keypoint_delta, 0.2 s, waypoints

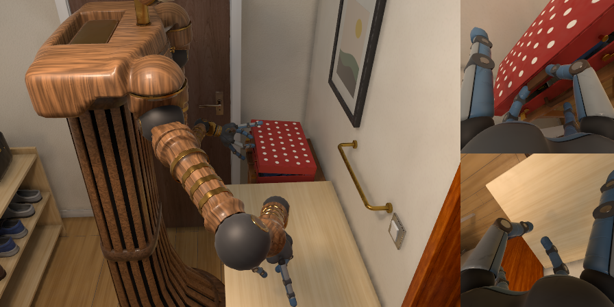R 130 1103 860, 0 100 0, 92 0 39, 30, tips 0 -25 179, 144 0 159, 0 25 178, -145 0 159. L 103 1193 1776, 92 38 5, 6 0 -100, 53, tips 0 37 178, 124 0 174, 0 -36 177, -116 0 177. Base. Camera 1341, 0 58 81, 100 1 0

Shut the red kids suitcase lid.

R500500500496500499504500502t500500501i502500498m500501501r498500498 L502501501495509515496509485t500478490i506500496m501527487r500500500 B500500500
